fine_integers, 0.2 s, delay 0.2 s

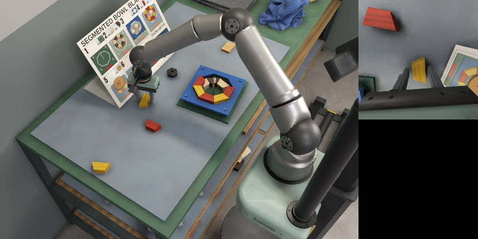R 628 15 35, 0 0 -100, 94 33 0, 44. Camera -18 739 1162, 34 -50 -80, -84 -55 -1
62755,1477,3479,-18176,-25585,-12,4382

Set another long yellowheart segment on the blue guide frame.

62763,1474,3470,-18178,-25591,-14,1782
